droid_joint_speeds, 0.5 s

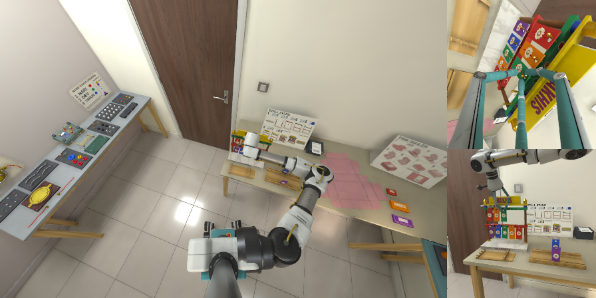R joints 78 48 -89 114 49 -84 87, 662 -224 268, 48 -15 -87, 83 -26 50, 18, tips 0 -16 199, 13 8 199, -13 7 199. Torso joints 465. Base. Camera 48 -11 1196, 53 -1 -85, -3 -100 0

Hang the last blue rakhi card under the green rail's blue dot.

[-0.02, 0.03, 0.00, 0.12, -0.02, -0.05, 0.07, 0.88, 0.000, -0.002, 0.000, 0.002, 0.002, 0.000, -0.003, 0.002, 0.000, 0.000, 0.000, 0.000, 0.000]
